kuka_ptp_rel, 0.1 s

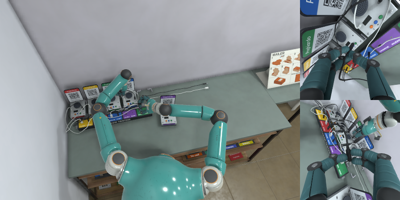R joints 114 35 -76 104 -127 41 -80, 499 209 269, 43 75 -50, 79 -5 61, 6, tips 0 -14 129, 12 9 131, -12 10 130. L joints 102 61 -71 63 -105 101 -101, 623 397 177, 2 35 -94, -55 -78 -30, 0, tips 0 3 144, 12 -9 147, -12 -1 145. Torso joints 435. Base. Camera -276 -7 1388, 58 11 -80, 17 -99 -1

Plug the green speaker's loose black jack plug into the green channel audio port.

R: PTP_REL {A1 0.15, A2 -0.62, A3 -0.63, A4 0.05, A5 -0.86, A6 1.19, A7 -0.04}
R: GRIP(0.0)
L: PTP_REL {A1 -1.06, A2 -0.97, A3 -0.52, A4 -1.53, A5 -0.48, A6 -0.98, A7 -0.31}
L: GRIP(0.1)
